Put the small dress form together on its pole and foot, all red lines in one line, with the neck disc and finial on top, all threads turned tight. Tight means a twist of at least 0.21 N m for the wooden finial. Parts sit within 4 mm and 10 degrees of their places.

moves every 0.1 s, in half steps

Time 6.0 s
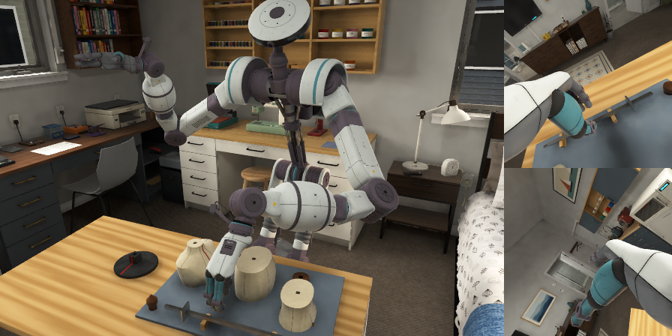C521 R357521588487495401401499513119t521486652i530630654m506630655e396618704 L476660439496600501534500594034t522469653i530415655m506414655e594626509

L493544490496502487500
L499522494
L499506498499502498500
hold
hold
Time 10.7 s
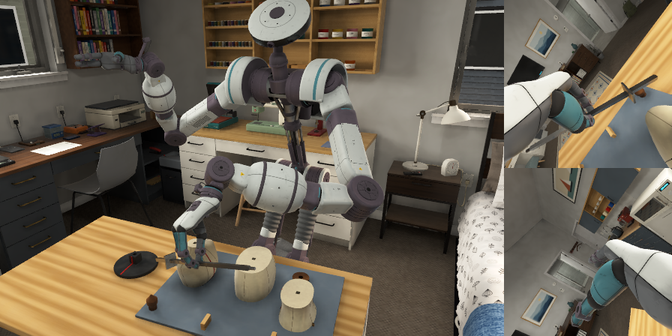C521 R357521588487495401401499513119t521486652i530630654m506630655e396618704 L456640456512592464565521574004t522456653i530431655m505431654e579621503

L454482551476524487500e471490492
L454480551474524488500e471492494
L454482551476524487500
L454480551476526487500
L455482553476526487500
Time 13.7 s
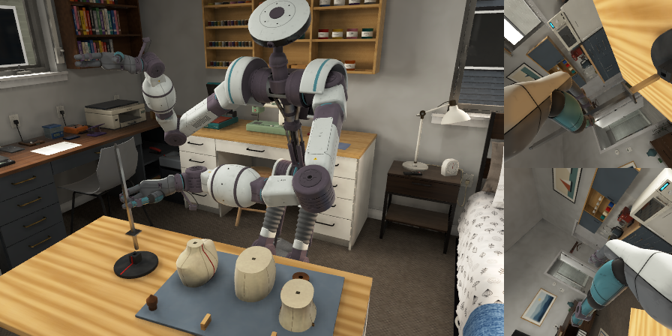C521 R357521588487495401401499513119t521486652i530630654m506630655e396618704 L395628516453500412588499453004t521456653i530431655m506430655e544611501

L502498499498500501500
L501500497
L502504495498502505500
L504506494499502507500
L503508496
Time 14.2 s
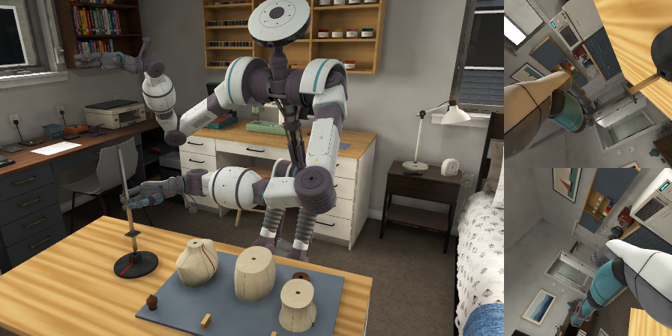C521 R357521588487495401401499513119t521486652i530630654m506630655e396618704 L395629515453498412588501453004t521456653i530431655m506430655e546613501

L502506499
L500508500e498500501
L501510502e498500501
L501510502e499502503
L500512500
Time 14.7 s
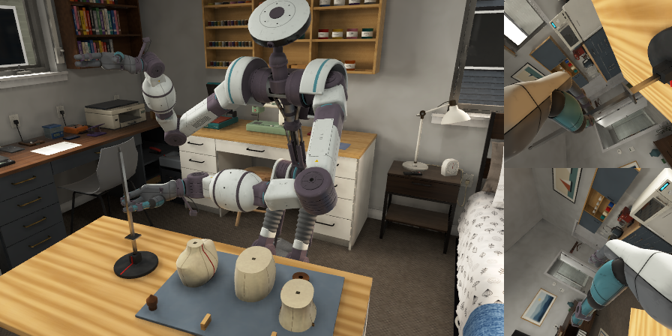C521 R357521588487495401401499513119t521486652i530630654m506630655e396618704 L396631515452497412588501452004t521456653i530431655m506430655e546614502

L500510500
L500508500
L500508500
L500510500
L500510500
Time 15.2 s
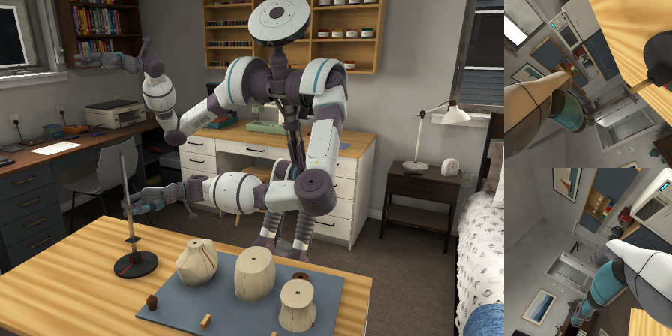C521 R357521588487495401401499513119t521486652i530630654m506630655e396618704 L395634515453497412588501452004t521456653i530431655m506430655e546615503

L500510500
L501508502
L501510502t502483494m500506497
L500510500
L500510500
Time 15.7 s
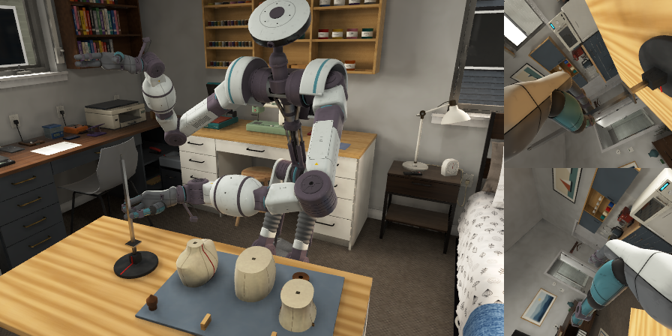C521 R357521588487495401401499513119t521486652i530630654m506630655e396618704 L395637515452497412588501452004t522456653i530431655m506430654e547617504

L500508500
L501508502
hold
L500498500
hold
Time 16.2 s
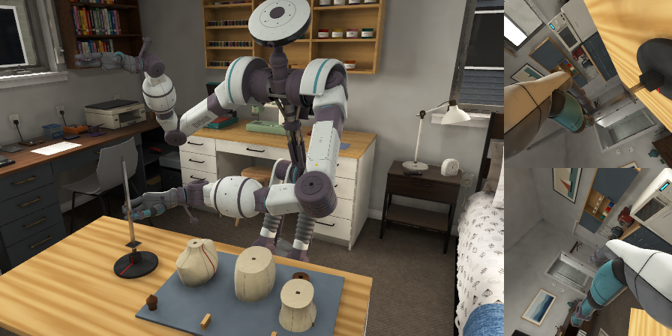C521 R357521588487495401401499513119t521486652i530630654m506630655e396618704 L395639515452497412588501452004t521456653i530431655m506430654e547618504

hold
hold
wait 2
L500500500t501486496i499510496m500505498
Lt500495499i500504499m500502500
Lt500501500i500499500m500499500
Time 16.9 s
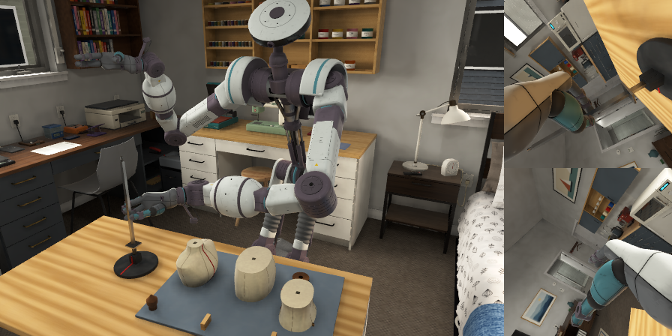C521 R357521588487495401401499513119t521486652i530630654m506630655e396618704 L395639515452497412588501452005t521456653i530431655m506430655e547618504

hold
Li500499500
Lt500500499i500499500m500499500
Lt500502500i500498500m500497500
Lt500507500i500492500m500492500
hold
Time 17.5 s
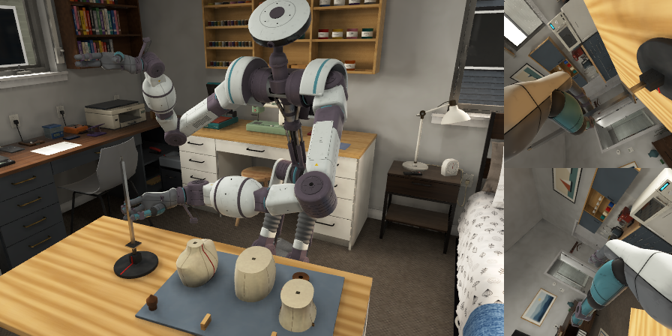C521 R357521588487495401401499513119t521486652i530630654m506630655e396618704 L395639515452497412588501452014t521460653i530426655m506425655e547618504

Lt500504500
Lt500500501
hold
L503500501t501500500i499499500m500499500
L511500517t500504500i499496500m500496500
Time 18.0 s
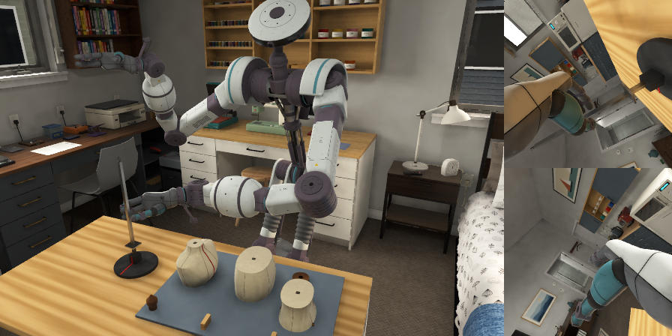C521 R357521588487495401401499513119t521486652i530630654m506630655e396618704 L396638515452497412588501452022t521464654i530421655m506420655e547618504

L523500533t500506500i500494500m500494500
L550498534507500497500
L578496522514498493500e556494482
L593492499518496491500e573480471
L597492475522496490500t500499500i500501500m500501500e584470468
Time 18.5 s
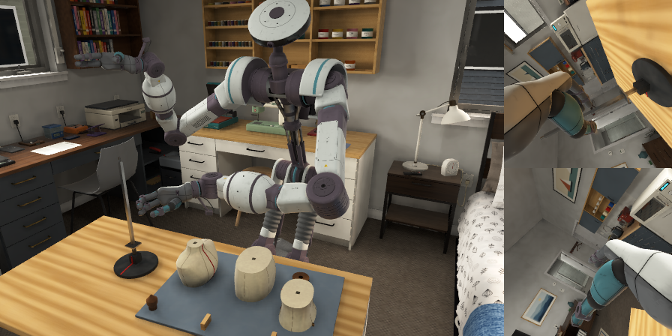C521 R357521588488495401401499513119t521486652i530630654m506630655e396618704 L411638521453507412588502453034t521469654i530415655m506415655e558618502

L594492461525496488500t500502500i500498500m500498500e591462467
L593492457525496488500t500506500i500494500m500494500e592454469
L593490457524496486500t500510500i500491500m500491500e592450471
L592490455524494486500t500511500i500489500m500489500e594444474
L594492455525494488500t500511500i500489500m500489500e595440481
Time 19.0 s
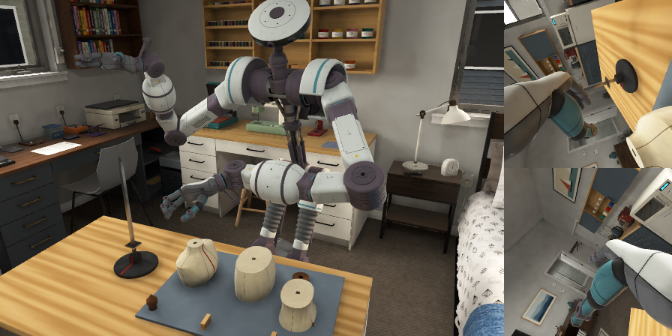C521 R357521588488495401401499513119t521486652i530630654m506630655e396619704 L437637511458532415590502456052t521478654i530406655m506405655e584605494

L593490453525496488500t500511500i500489500m500489500e599434483
L594492455527496487500t500511499i500489499m500490499e599432490
L592492455527496487500t500511499i500489499m500490499e598430495
L591492454525496488500t500511500i500490500m500489500e597426502
L593498453526494485500t500511500i500490500m500489500
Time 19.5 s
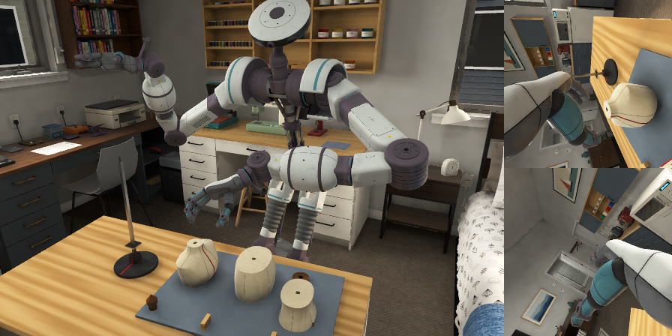C521 R357521588488495401401499513119t521486652i530630654m506630655e396619704 L462636500465555424591502460087t521496653i530388655m505388654e611587492

L593500453526494485500t500511500i500490500m500489500
L591510454527496487500t500511500i500490500m500490500
L588520453528496489500t501510499i500490499m500489500
L585530454528496489500t501507499i500494499
L572538461525496488500e553458521
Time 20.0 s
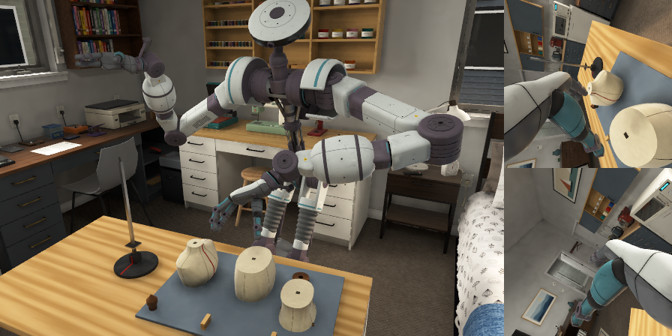C521 R357521588488495401401499513119t521486652i530630654m506630655e396618704 L487641490475575439593501463119t522512652i530371654m505371654e634572499

L561542466522496490500e535468517
L545536474518496491500
L533528482513496494500
L519516489507498497500
L507504497
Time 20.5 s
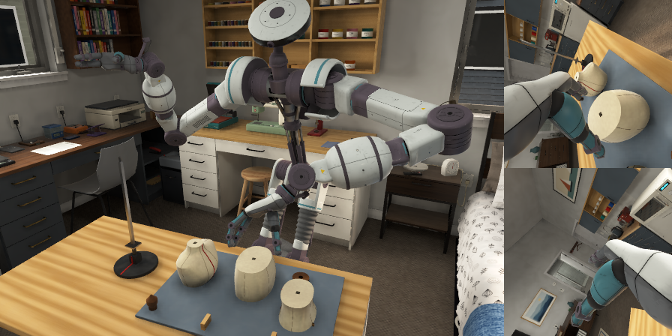C521 R357521588487495401401499513119t521486652i530630654m506630655e396618704 L499650484481584450594500466119t522514652i530371654m505370654e640567503

hold
hold
L498512501
L498526501
L499540498
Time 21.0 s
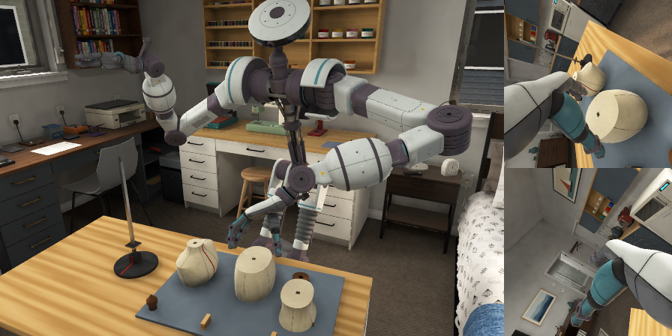C521 R357521588487495401401499513119t521486652i530630654m506630655e396618704 L498652484482585450594500466119t522514652i530371654m505370654e639568502

L501546497
L500544500
L501536502
L500524500
L500516500
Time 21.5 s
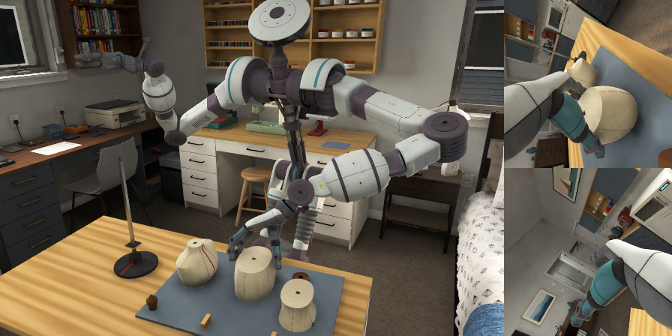C521 R357521588487495401401499513119t521486652i530630654m506630655e396618704 L498663484482585450594500466119t522514652i530371654m505370654e637573502

hold
hold
hold
Lt499492501i500503501m500504500
Lt499490501i500505501m500505500
Lt500492501i499500500m500505500
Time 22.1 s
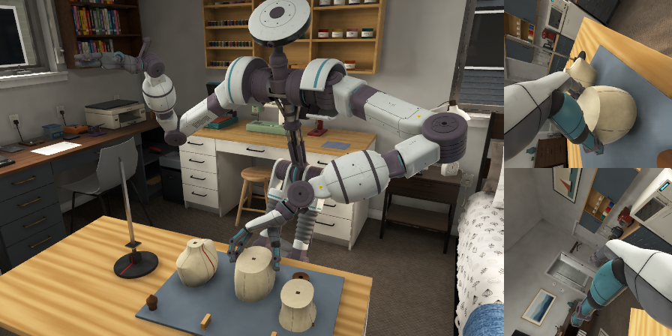C521 R357521588487495401401499513119t521486652i530630654m506630655e396618704 L498664484482585450594500466113t521507653i530373654m505373654e637573502

Lt500494500i500498499m500505500
Lt500499500m500505500
Lm500505500
Lt500497501i500503501m500501500
Lt500489501i500508502m500501500
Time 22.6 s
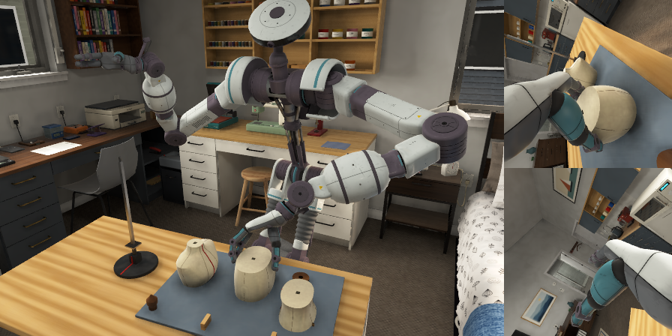C521 R357521588487495401401499513119t521486652i530630654m506630655e396618704 L498664484482585450594500466109t521505653i530372654m505379654e637573502

Lt500482502i499511503m500503501
Lt501479501i499511502m500506500
Lt501481501m500507500
Li500509502
L500500500501500502500
hold
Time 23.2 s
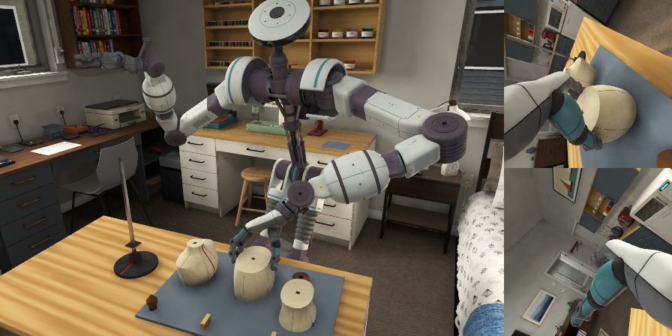C521 R357521588487495401401499513119t521486652i530630654m506630655e396618704 L499664484482585450594500466104t521502653i530376655m505379654e637573502

hold
L498480501
L496454502
L484426503500494500500e500474496
L469408510500486500500e485478487
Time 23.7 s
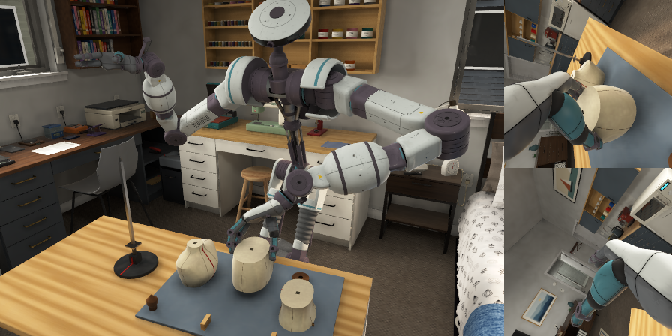C521 R357521588487495401401499513119t521486652i530630654m506630655e396618704 L496652484483585449595501469104t522502653i530376655m505379654e638570502

L454404516500480500500
L444410518500476500500
L437412517500474500500
L435414518500474500500
L436416520499472498500e409496460
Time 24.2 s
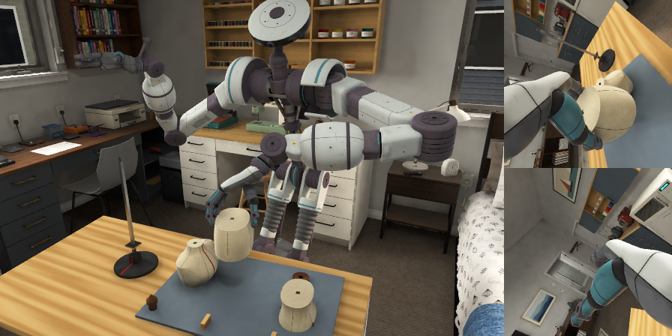C521 R357521588487495401401499513119t521486652i530630654m506630655e396618704 L482628489495585448600501491104t522502653i530376655m505379654e624569494

L436414520497472499500e400486460
L434414521498472501500e395482462
L435416523500472500500e389480467
L434414521499472498500e381476471
L435414518499474498500e380468478
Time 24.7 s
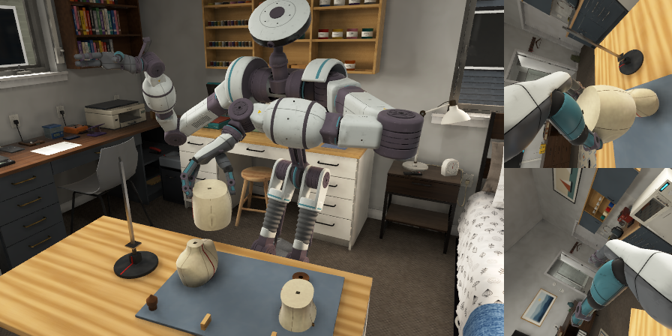C521 R357521588487495401401499513119t521486652i530630654m506630655e396618704 L465605494509585448598500518104t522502653i530376655m505379654e596564484

L435416518497474499500e379464485
L435414518497472499500t499481501e378458491
L434414521500472500500e379454499
L434416521500472500500e382452504
L434414519497472499500e384448512
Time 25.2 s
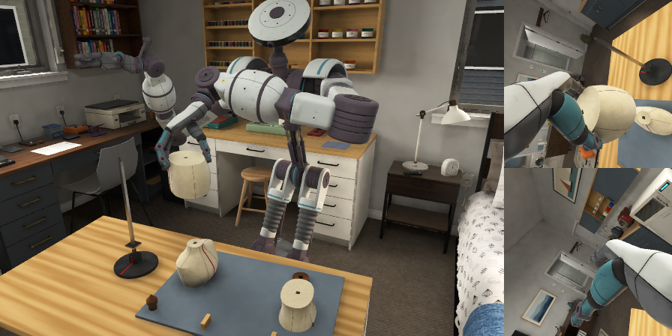C521 R357521588487495401401499513119t521486652i530630654m506630655e396618704 L448583499523585452590500543104t521502653i530376655m505379654e564553482

L436418520497474499500e389444518
L432416520497474499500e400408527
L430422521499472498500e407374538
L423426524498470501500e408360554
L417438527498470501500e406366568
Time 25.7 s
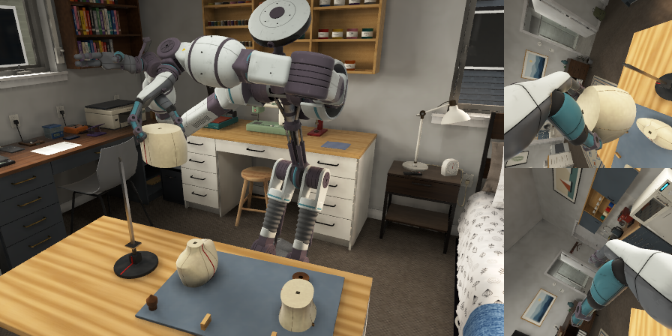C521 R357521588487495401401499513119t521486652i530630654m506630655e396618704 L430562504536584460575500566104t521502653i530376655m505379654e536526490

L408460527500470500500e402380581
L400474528500470500500e395406591
L399494529498472501500e389454587
L400510528499474503500e389506574
L416520523499478503500e402536559
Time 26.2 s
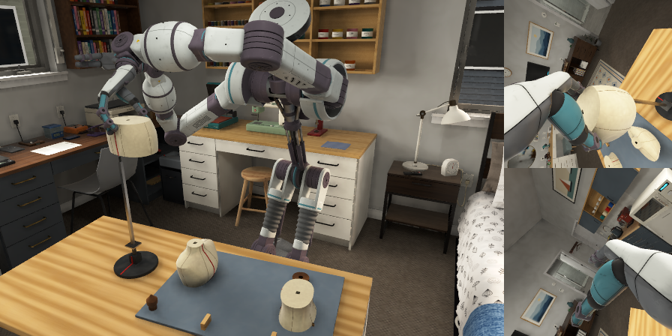C521 R357521588487495401401499513119t521486652i530630654m506630655e396619704 L404560512546584472554499584104t521502653i530376655m505379654e506509512

L431514518498482501500e423532553
L451510513498488501500e444516545
L469514510498492501500
L485502505
hold
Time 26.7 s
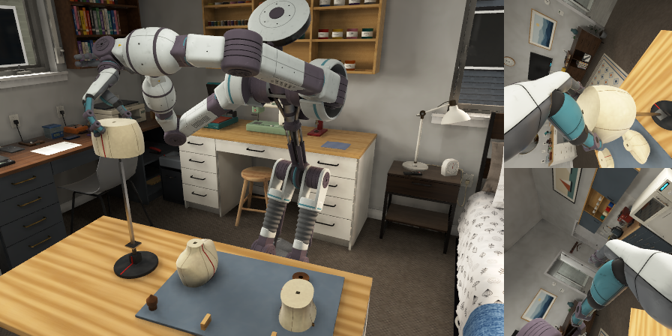C521 R357521588487495401401499513119t521486652i530630654m506630655e396618704 L394561515548584475546500589104t521502653i530376655m505379654e491513523

hold
hold
hold
hold
L500502500501500502500
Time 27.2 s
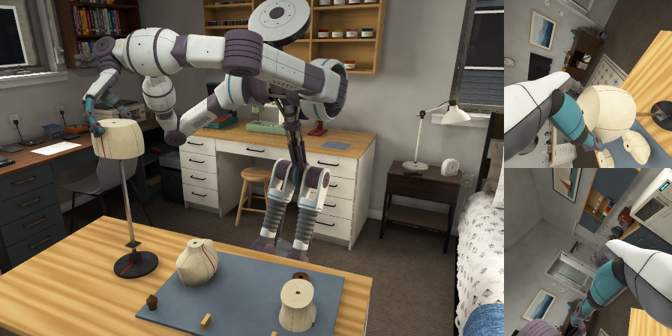C521 R357521588487495401401499513119t521486652i530630654m506630655e396618704 L394562515548584475546500589104t521502653i530376655m505379654e492514522

L504504498
L505506496501498502500
L504508498
L500508500
L499508503
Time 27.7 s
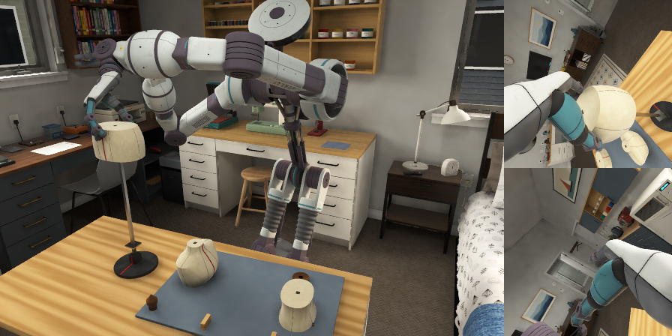C521 R357521588487495401401499513119t521486652i530630654m506630655e396618704 L395564514547585476545500589104t521502653i530376655m505379654e492515521

L499508503
L501510502
L500510500
L500510500
L500510500
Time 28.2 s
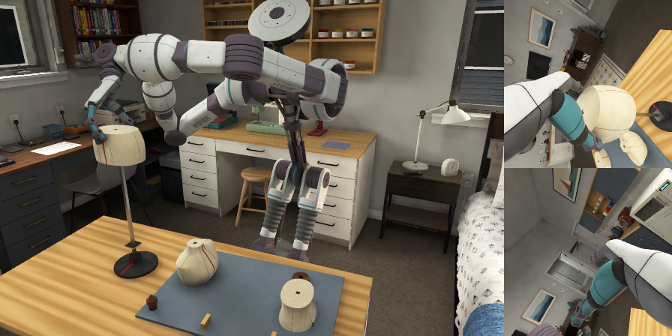C521 R357521588487495401401499513119t521486652i530630654m506630655e396618704 L395567514547585476546500589104t521502653i530376655m505379654e492517520

L500510500
L500510500
L500510500
L500510500
L501510502
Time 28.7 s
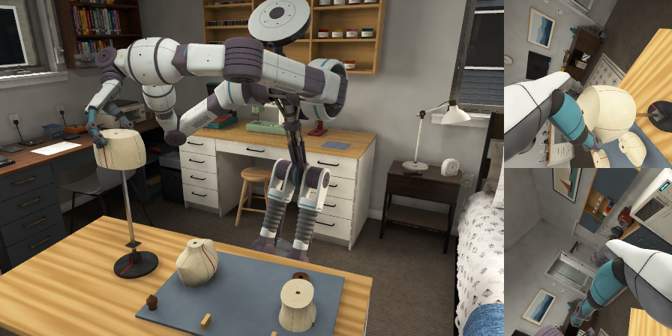C521 R357521588487495401401499513119t521486652i530630654m506630655e396618704 L395570514547585476546500589104t521502653i530376655m505379654e492518520

L499508503
hold
hold
hold
L500512500
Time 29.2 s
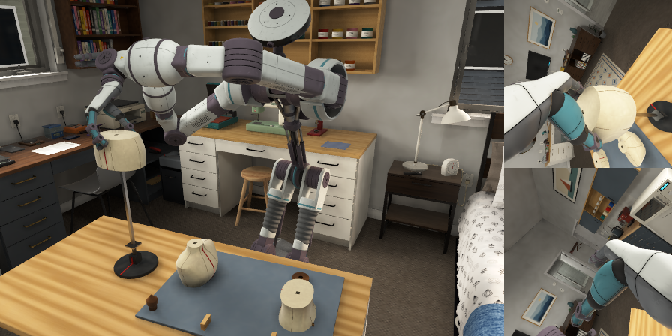C521 R357521588487495401401499513119t521486652i530630654m506630655e396618704 L394571514547585476546500589104t521502653i530376655m505379654e492519520

L500528500e501508497
L502550499e497520495
L500564500
L500578500e495564485
L500578500e495572485
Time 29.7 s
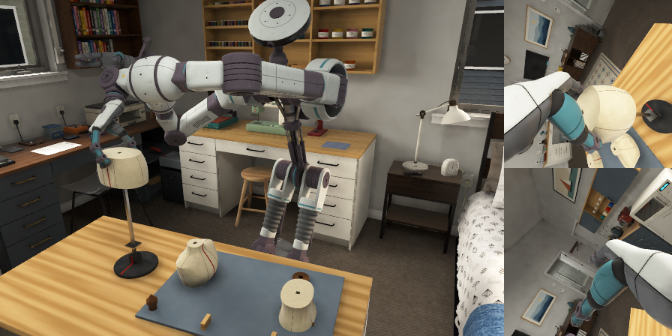C521 R357521588487495401401499513119t521486652i530630654m506630655e396618704 L394588514547585476546500589104t521502653i530376655m505379654e491528518

L502580499e495560489
L501580502
L501582502500498500500t501481501i499508502m501506501e495568494
L501580502e497574495
L503582501
